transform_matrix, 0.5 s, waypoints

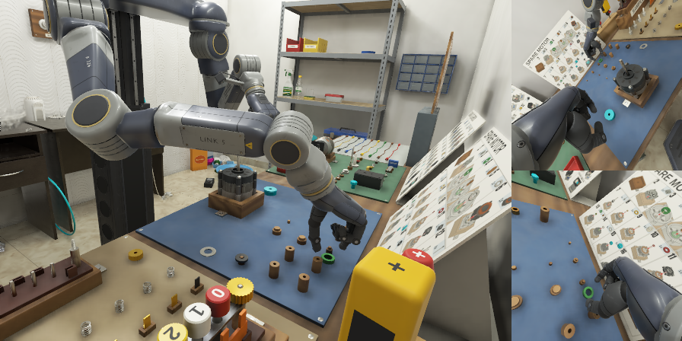R 647 -95 37, -5 5 -100, 71 70 0, 23, tips 15 21 124, 15 73 125, 6 44 74, -10 40 66, -22 39 60. L 340 130 144, 0 0 -100, -90 43 0, 9, tips 17 -30 106, 18 -65 108, 6 -43 74, -10 -40 66, -21 -39 59. Base. Camera 764 -585 332, -49 82 -32, 85 53 6
right matrix: -0.698 0.715 -0.046 0.647 0.713 0.699 0.050 -0.095 0.068 0.002 -0.998 0.037; gripper: 0.023; thumb: 0.015 0.021 0.124; index: 0.015 0.073 0.125; middle: 0.006 0.044 0.074; ring: -0.010 0.040 0.066; little: -0.022 0.039 0.060
left matrix: -0.433 -0.901 -0.002 0.340 -0.901 0.433 0.001 0.130 0.000 0.003 -1.000 0.144; gripper: 0.009; thumb: 0.017 -0.030 0.106; index: 0.018 -0.065 0.108; middle: 0.006 -0.043 0.074; ring: -0.010 -0.040 0.066; little: -0.021 -0.039 0.059
base: 0.000 0.000 0.000

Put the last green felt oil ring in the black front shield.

right matrix: -0.698 0.715 -0.047 0.646 0.713 0.699 0.050 -0.095 0.069 0.001 -0.998 0.015; thumb: 0.015 0.020 0.124; index: 0.015 0.074 0.125; ring: -0.010 0.041 0.066
left matrix: -0.433 -0.901 -0.002 0.341 -0.901 0.433 0.001 0.130 0.000 0.002 -1.000 0.143; index: 0.017 -0.064 0.108; middle: 0.006 -0.044 0.074; ring: -0.010 -0.040 0.065; little: -0.021 -0.039 0.060
